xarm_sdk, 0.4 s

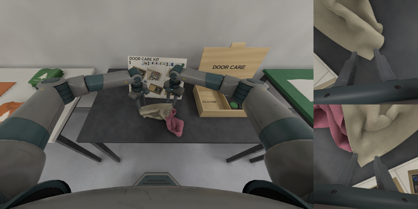R 647 -103 41, -1 3 -100, 65 76 1, 40. L 619 110 42, -1 -3 -100, -83 56 -1, 39. Base. Head 0 52. Camera 132 0 681, 61 0 -79, 0 -100 0
right.set_servo_cartesian([647.5, -103.1, 41.5, 179.3, -1.5, 139.4])
right.set_gripper_position(262)
left.set_servo_cartesian([618.7, 109.8, 42.2, -179.4, -1.8, -124.3])
left.set_gripper_position(258)
base.move(0.0, 0.0, 0.0)
head.move(0.0, 51.9)

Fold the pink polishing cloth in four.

right.set_servo_cartesian([653.1, -102.9, 37.6, 180.0, -0.3, 158.8])
left.set_servo_cartesian([623.2, 109.7, 37.4, -179.8, -0.7, -143.0])
